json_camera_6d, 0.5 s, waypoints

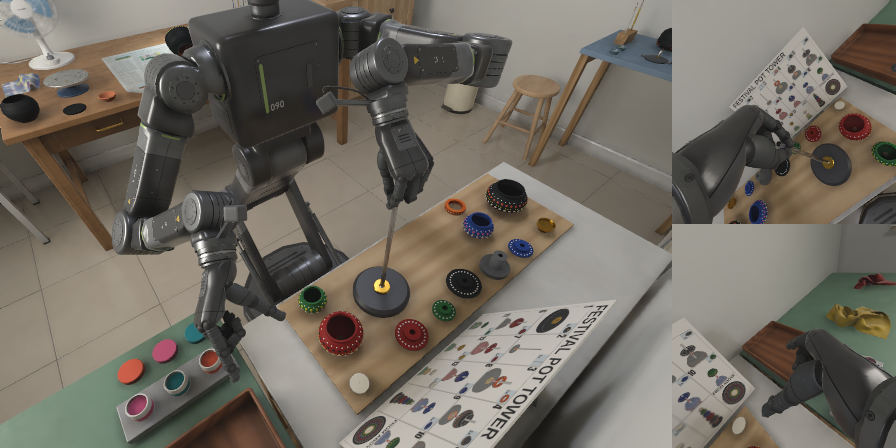R -123 185 543, 65 73 22, -51 63 -59, 68, tips 15 -9 124, 15 103 125, 6 44 74, -10 40 66, -21 39 59. L 101 -41 627, 0 69 73, -45 -65 61, 0, tips 12 -41 124, 22 -50 124, 7 -44 71, -9 -41 63, -22 -40 57. Base. Camera 1515, -1 -68 -73
{"right": {"position": [-0.123, 0.185, 0.543], "rotation": [0.569, -0.266, -0.778, -0.508, 0.630, -0.587], "gripper": 0.068, "thumb": [0.015, -0.009, 0.124], "index": [0.015, 0.103, 0.125], "middle": [0.006, 0.044, 0.074], "ring": [-0.010, 0.040, 0.066], "little": [-0.021, 0.039, 0.059]}, "left": {"position": [0.101, -0.041, 0.627], "rotation": [-0.891, 0.332, -0.310, -0.454, -0.646, 0.613], "gripper": 0.000, "thumb": [0.012, -0.041, 0.124], "index": [0.022, -0.050, 0.124], "middle": [0.007, -0.044, 0.071], "ring": [-0.009, -0.041, 0.063], "little": [-0.022, -0.040, 0.057]}, "base": [0.000, 0.000, 0.000]}

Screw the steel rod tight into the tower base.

{"right": {"position": [-0.122, 0.185, 0.543], "rotation": [0.570, -0.265, -0.778, -0.508, 0.630, -0.587], "gripper": 0.068, "thumb": [0.015, -0.009, 0.124], "index": [0.015, 0.102, 0.125], "middle": [0.006, 0.044, 0.074], "ring": [-0.010, 0.040, 0.067], "little": [-0.022, 0.039, 0.059]}, "left": {"position": [0.103, -0.040, 0.626], "rotation": [-0.890, 0.333, -0.311, -0.456, -0.645, 0.613], "gripper": 0.005, "thumb": [0.016, -0.033, 0.124], "index": [0.016, -0.062, 0.125], "middle": [0.007, -0.044, 0.071], "ring": [-0.010, -0.041, 0.062], "little": [-0.021, -0.040, 0.057]}, "base": [0.000, 0.000, 0.000]}
